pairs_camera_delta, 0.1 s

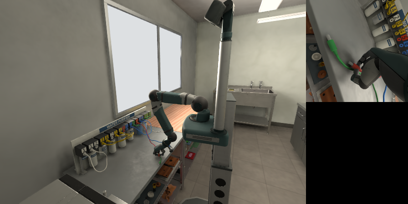R 53 466 1255, 7 86 51, -99 1 12, 0, tips 18 36 105, 19 58 107, 6 44 70. Base. Camera 768, -4 -97 -25

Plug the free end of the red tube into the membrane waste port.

position x=-2 y=-12 z=-2 rotation rx=-2.3 ry=+2.8 rz=+1.0 thumb thumb_x=+2 thumb_y=+18 thumb_z=-10 index index_x=+4 index_y=-18 index_z=-12 middle middle_x=+0 middle_y=+0 middle_z=-3 | base forward=+0 left=+0 turn_left=+0.0
